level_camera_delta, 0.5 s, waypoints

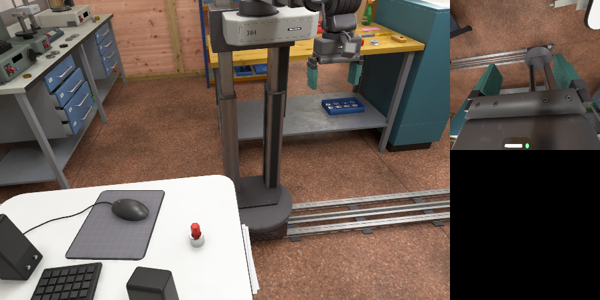R 253 298 703, 1 100 -10, -99 0 -10, 94. Camera 602, -3 57 82, 100 6 0

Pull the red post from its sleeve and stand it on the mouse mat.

R325490417471500497500
